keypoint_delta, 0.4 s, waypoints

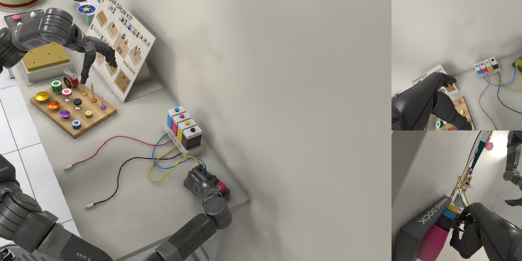R 120 1085 873, 37 29 88, -93 4 38, 2, tips 18 34 106, 18 57 109, 7 45 62, -10 43 56, -23 42 50. L -229 797 1007, 0 100 0, -64 0 -77, 96, tips 15 12 123, 21 -106 124, 4 -106 125, -13 -107 122, -28 -104 102. Base. Camera 1160, 6 71 70, 100 -8 0

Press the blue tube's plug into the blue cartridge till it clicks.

R483481470510515489488515499t500493501i499508499m500499507r500498504l501499504 L500500500501501500500501500 B500500500
